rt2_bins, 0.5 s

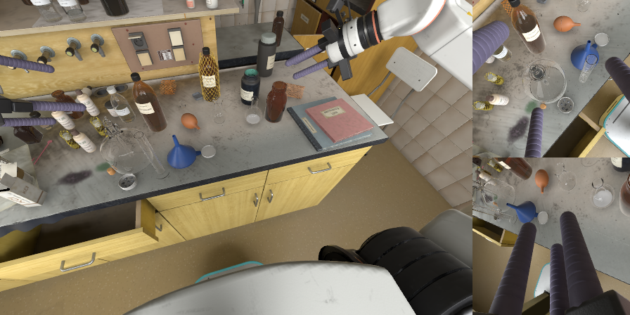R 565 -299 347, 50 58 -64, 80 -59 10, 33. L 556 268 359, 58 -51 -63, -63 -77 3, 116. Camera 124 -19 628, 56 -15 -82, -26 -97 0

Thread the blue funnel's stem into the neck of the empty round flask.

0 142 204 78 152 179 131 183 128 129 128 128 128 128 0
